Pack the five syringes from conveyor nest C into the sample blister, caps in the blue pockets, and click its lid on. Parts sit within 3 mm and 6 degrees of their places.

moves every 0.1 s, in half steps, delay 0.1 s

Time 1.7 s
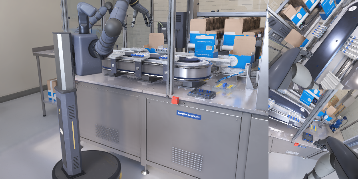C517 R506523671500600500585500553096t515488623i521606624m504606625r487607622l472604602e471522599 L472539851500600500415500447096t515512623i521394624m504394625r487393622l472396602e386540844

B451504422
R499500502 B452504425
B454503429
B457503433
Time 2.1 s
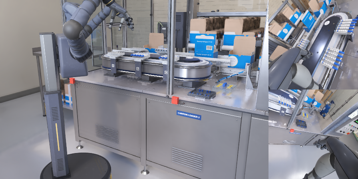C517 R474523637500600500595500531096t515488623i521606624m504606625r487607622l472604602e424523577 L484538821500600500405500469096t515512623i521394624m504394625r487393622l472396602e399540834

B461503439
R501500502 B466502446
R503500503 B472502456
L503502505 B478501465
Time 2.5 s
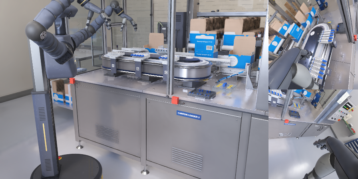C517 R443523616500600500599500512096t515488623i521606624m504606625r487607622l472604602e377523566 L489538794500600500401500488096t515512623i521394624m504394625r487393622l472396602e410540822

B484501475
R505500503 L503502505 B491501486
R505500503 L501502504
hold
